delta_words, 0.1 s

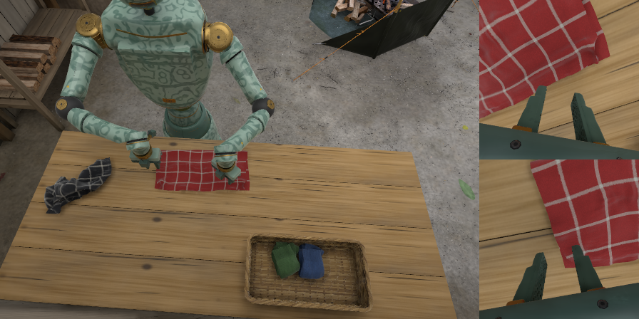R -357 1032 527, 0 100 4, 100 0 -3, 34. L -43 1017 463, -2 100 0, 77 2 -64, 34. Base. Camera 1900, 1 88 48, 100 -1 0

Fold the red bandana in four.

R left 1 up 1 away 8 tipaway 0 L left 21 up 2 cw 9 B500500500
